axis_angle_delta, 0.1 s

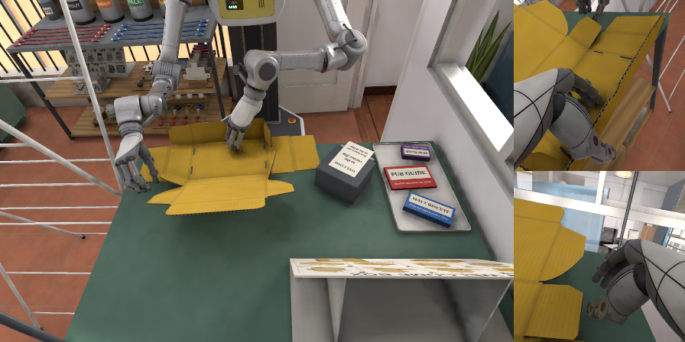R 867 -250 54, 46 41 -79, 89 -21 41, 32, tips 15 27 134, 25 74 135, 6 75 135, -11 75 131. L 651 -16 26, -22 -8 -97, -85 51 15, 75, tips 11 -6 134, 24 -95 136, 8 -99 134, -11 -89 132. Base. Camera 1401 107 690, -66 -7 -75, -3 100 -7

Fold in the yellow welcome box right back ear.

right position: 0.1 1.2 0.0; rotation: -0.85 -0.52 0.00 0.4; gripper: 3.2; thumb: 0.0 0.0 0.0; index: 0.0 0.0 0.0; middle: 0.0 0.0 0.0
left position: -0.4 0.2 -1.0; rotation: 0.43 0.90 0.02 2.3; gripper: 7.3; thumb: 0.0 0.0 0.0; index: 0.0 0.1 0.0; middle: -0.1 0.5 0.2; ring: 0.0 0.0 0.0
